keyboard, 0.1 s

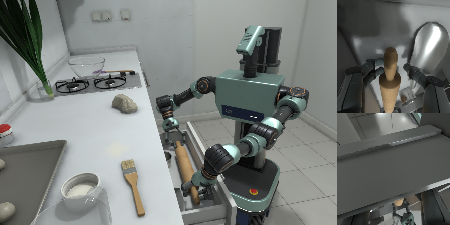R 9 679 1010, 26 81 -52, 96 -24 11, 16, tips 0 -12 144, 12 19 146, -12 23 145. L 60 677 667, -33 91 26, -94 -30 -15, 42, tips 0 30 145, 12 -29 147, -12 -28 146. Camera 707, -2 44 90, 100 5 0

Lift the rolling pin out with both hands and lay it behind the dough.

R> x15 L> x1
